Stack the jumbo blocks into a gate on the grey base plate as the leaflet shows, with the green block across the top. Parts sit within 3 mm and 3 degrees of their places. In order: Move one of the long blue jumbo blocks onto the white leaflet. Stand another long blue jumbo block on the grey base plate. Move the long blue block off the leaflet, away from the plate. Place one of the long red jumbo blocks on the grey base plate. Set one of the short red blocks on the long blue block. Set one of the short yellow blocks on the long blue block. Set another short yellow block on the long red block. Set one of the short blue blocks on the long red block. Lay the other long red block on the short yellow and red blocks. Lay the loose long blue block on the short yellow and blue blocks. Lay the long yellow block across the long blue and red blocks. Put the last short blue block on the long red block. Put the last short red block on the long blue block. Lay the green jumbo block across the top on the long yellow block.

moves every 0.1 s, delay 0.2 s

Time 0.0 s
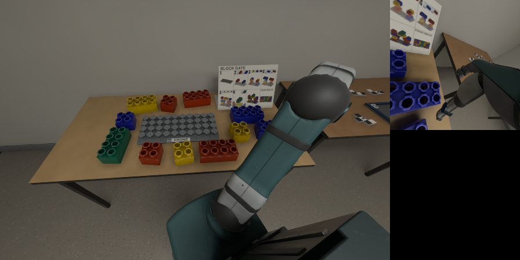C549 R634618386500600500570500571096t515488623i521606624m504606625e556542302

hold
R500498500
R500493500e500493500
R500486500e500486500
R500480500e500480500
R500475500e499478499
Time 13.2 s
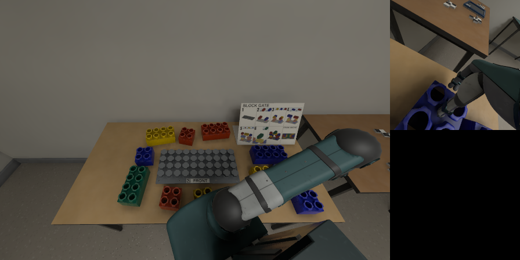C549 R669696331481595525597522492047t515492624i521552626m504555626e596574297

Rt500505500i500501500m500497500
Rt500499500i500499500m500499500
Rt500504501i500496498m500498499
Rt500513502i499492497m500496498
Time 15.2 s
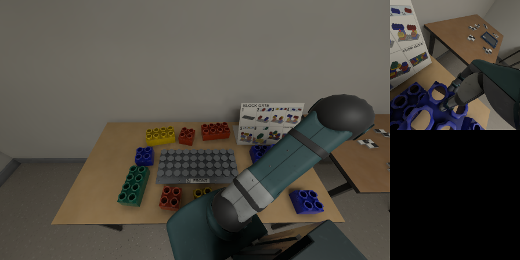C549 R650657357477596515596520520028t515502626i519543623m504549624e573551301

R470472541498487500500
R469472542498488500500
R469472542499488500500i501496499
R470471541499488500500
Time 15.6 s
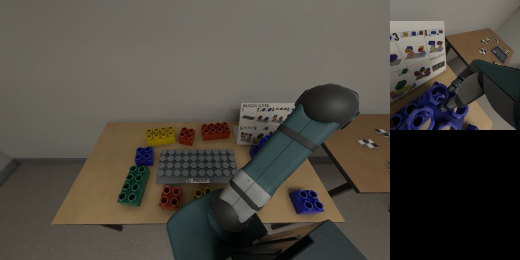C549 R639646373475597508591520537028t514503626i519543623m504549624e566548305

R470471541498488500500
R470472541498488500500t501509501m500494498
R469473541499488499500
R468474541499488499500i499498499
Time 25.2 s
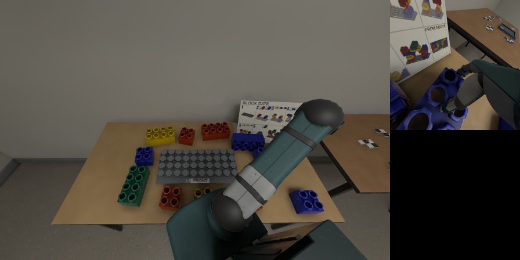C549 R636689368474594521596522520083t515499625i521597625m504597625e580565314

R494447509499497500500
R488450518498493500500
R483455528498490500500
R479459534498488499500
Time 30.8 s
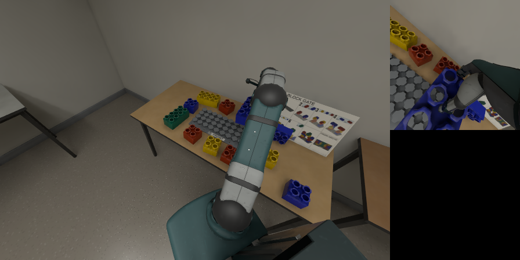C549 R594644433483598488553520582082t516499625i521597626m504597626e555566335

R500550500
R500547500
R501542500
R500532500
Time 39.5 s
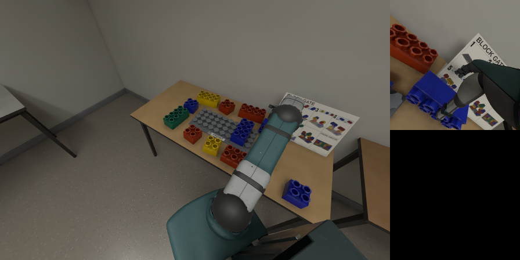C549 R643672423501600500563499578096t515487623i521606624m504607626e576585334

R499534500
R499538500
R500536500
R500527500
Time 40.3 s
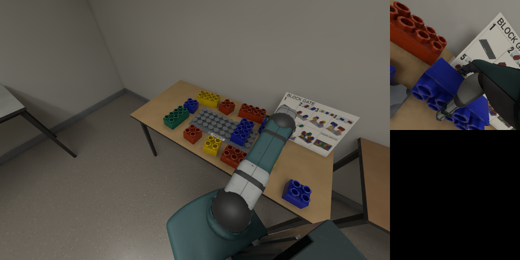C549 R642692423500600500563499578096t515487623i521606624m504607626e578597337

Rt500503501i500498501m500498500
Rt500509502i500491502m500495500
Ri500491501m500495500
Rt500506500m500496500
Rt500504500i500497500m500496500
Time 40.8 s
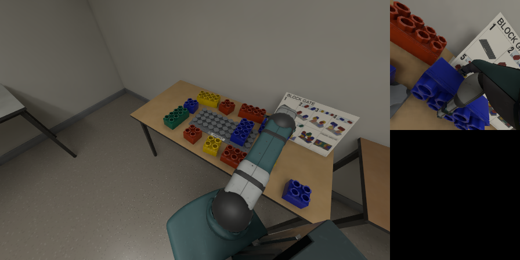C549 R642692423501600500563499578093t515493624i521600626m504603625e578597337

Rt500504500i500495500m500495500
Rt500504500i500495500m500495500
Rt500499500i500501500m500495500
Rm500495500
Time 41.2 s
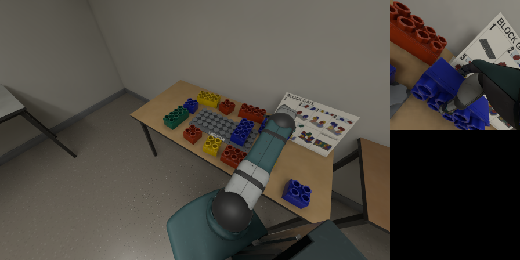C549 R642692423501600500563499578082t515498624i521594625m504598625e578597337

Rt500499500m500495500
Rm500495500
Rm500495500
Rm500495500
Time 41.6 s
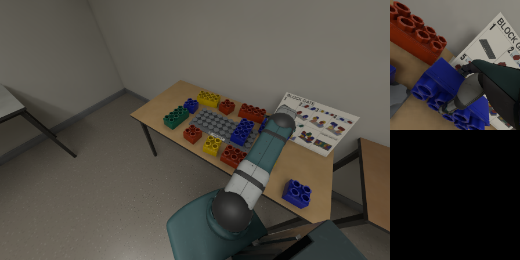C549 R642692423501600500563499578081t515497624i521596625m504591625e578597337

Rm500495500
Rm500495500
Rm500495500
Rm500495500
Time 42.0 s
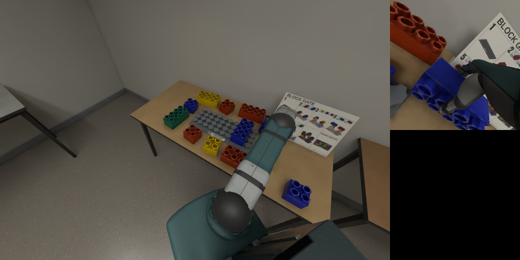C549 R642692423501600500563499578078t515498624i521596625m504585625e578597337

Rm500495500
Rt500505501i500497501m500499500
Rt500516501i500491501m500497499
Rt501525501i500485501m500494499
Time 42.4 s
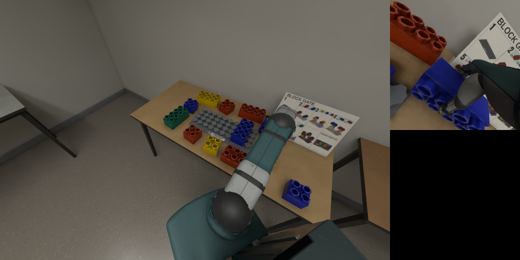C549 R642692423501600500563499578076t515497624i521596625m504581626e578597337

Rt501525500i500485501m500492498
Rt501525499i499486500m500491498
hold
Rm500493499
Ri500489501
R500493500
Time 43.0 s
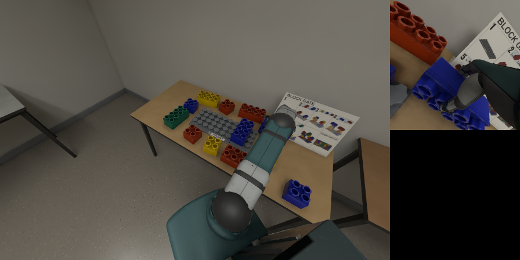C549 R642692423500600500563500578068t515501624i521590625m504578624e578597337

R500484500
R500479500
R500479500
R501484500
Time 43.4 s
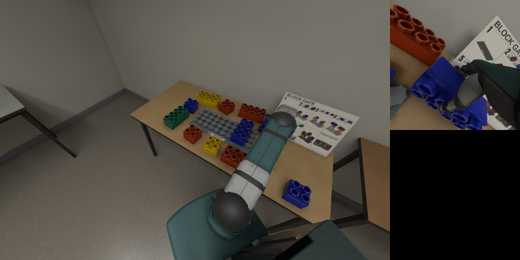C549 R642689423500600500563500578068t516501624i521591626m504578624e578595337

hold
R500497499
hold
hold
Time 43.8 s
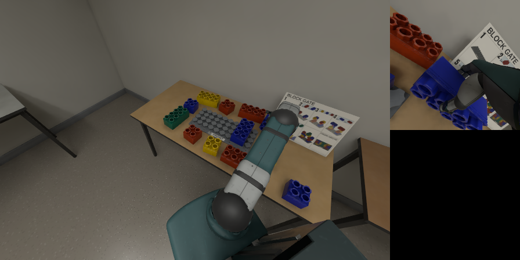C549 R642683423501600500563499578068t516501624i521591626m504578624e577591336

hold
R500488500
R500476499
R498464498
R493460497499500501500t499524500m500494500
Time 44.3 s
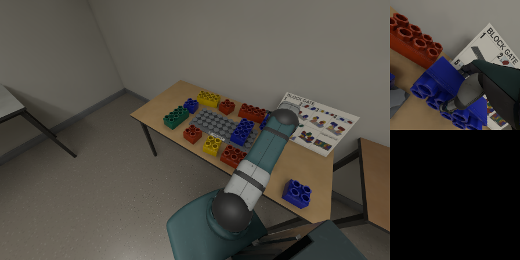C549 R642683423500600500563499578068t516501624i521591626m504579624e577590336

R478464493498498501500
R464472488497496502500
R454483485497496502500
R450492484497495503500
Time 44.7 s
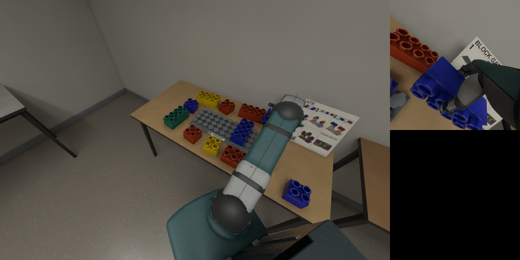C549 R638667422500600500562500579068t514501625i521591626m504579625e573579333

R448498484496495503500
R448498484496494503500
R448498484496494502500
R448498484496493502500
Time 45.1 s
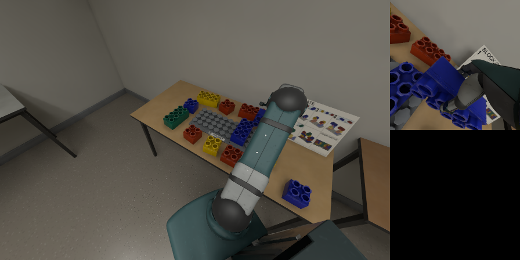C549 R618662415497600496556505583069t514501625i521591626m504580625e564564328

R447498484495493503500
R447498485496493503500
R447498485496493502500t502524500m500492499
R447498485496492502500
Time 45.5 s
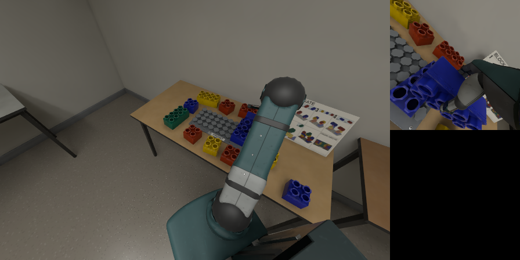C549 R597662408495599490548511587069t514501625i521591626m504580625e554554324

R447498484495491502500
R447498485495491502500
R446498485496491502500
R447499485496491502500
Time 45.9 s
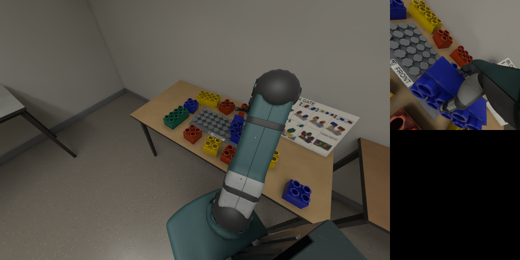C549 R575661401494599485537517591068t515501625i521591626m504579625e545547319

R450499486496491501500
R455499488496491501500
R464499490497493501500
R474500493498495501500
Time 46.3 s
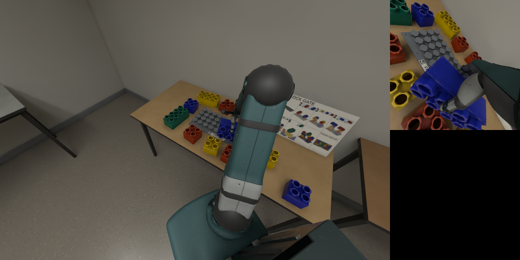C549 R554660394494598479525522594068t515501625i521591626m504579625e537543315

R485499497
R494500499499499500500
hold
hold
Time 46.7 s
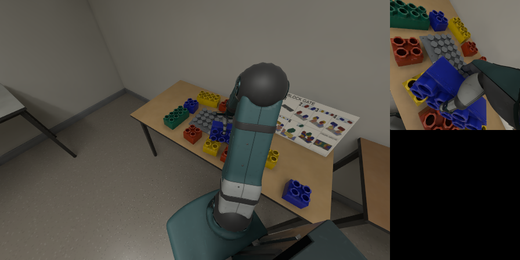C549 R544660391495597476517525595068t515501625i521591626m504579625e533541313

B501500501
B509500510
B524501527
R499500502 B540502544
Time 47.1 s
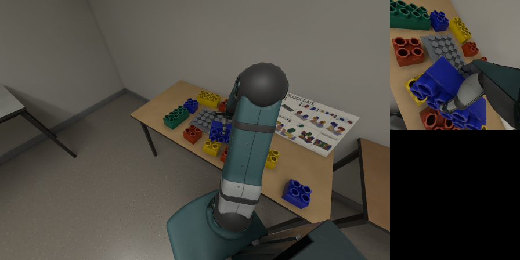C549 R543660391495597475517525595068t515501625i521591626m504579625e533541313

B551502555
R499500501 B554503557
B549502555
B538502542
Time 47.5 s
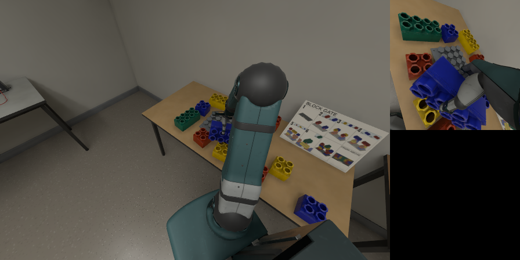C549 R543660391495597475517525595068t515501625i521591626m504579625e533541313

B522501524
R502498498 B510500508
R503498498 B509500500
Rt500524500 B518500502
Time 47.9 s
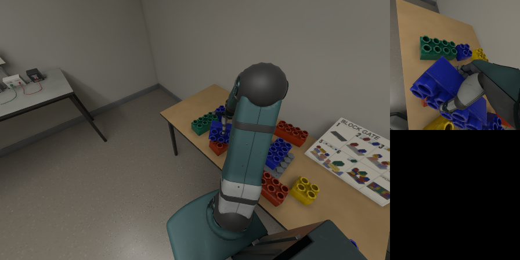C549 R543660391495597475517525595068t515501625i521591626m504579625e534541312

B529500505
B539500506
B547501507
B555501508
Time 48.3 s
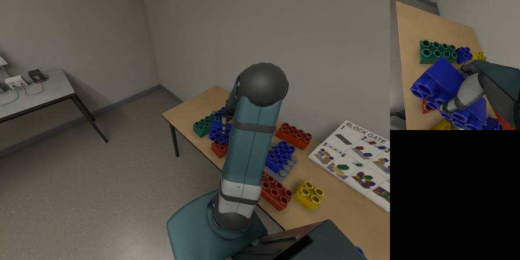C549 R543660391495597475517525595068t515501625i521591626m504579625e533541313

B561501508
B566501508
B569501510
B571501510
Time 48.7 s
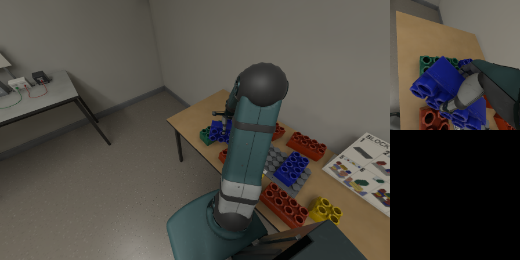C549 R543660391495597475517525595068t515501625i521591626m504579625e533541313

B571501510
B570501510
B567501510
B563501509
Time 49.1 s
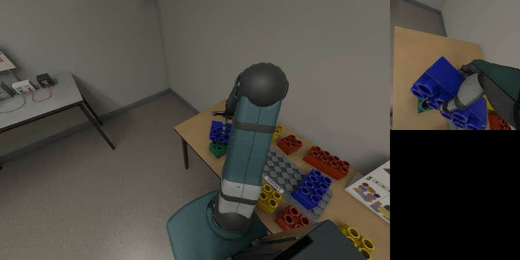C549 R543660391495597475517525595068t515501625i521591626m504579625e533541313

B557500508
B550500506
B541500506
B532500506
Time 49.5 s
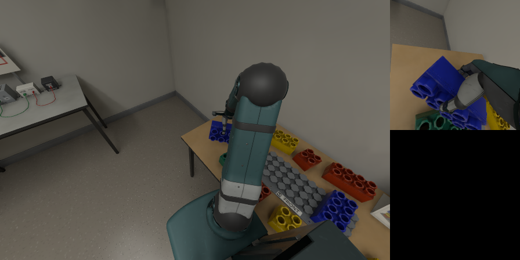C549 R543660391495597475517525595068t515501625i521591626m504579625e533541313

B522500504
B513500502
hold
hold
